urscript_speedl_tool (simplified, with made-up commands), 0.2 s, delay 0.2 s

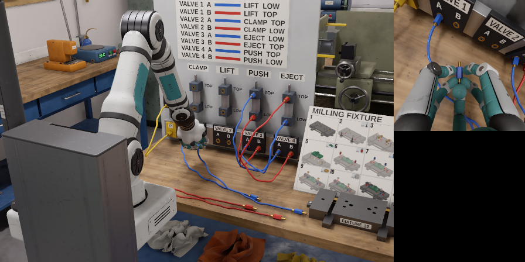R -19 713 1604, 22 81 55, 61 32 -72, 21, tips 0 -24 147, 23 -7 147, 5 10 145, 12 -17 93, -11 -2 145. Base. Camera 799, -1 38 93, 100 3 0

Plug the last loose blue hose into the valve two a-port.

speedl(in_tool([0.069, -0.014, 0.087, -0.10, 0.42, 0.47]), a=5)
rq_move(226)
set_thumb([0.000, 0.000, 0.000])
set_index([0.000, 0.000, 0.000])
set_middle([0.000, 0.000, 0.000])
set_ring([0.000, 0.000, 0.000])
set_little([0.000, 0.000, 0.000])
set_base([0.000, 0.000, 0.00])
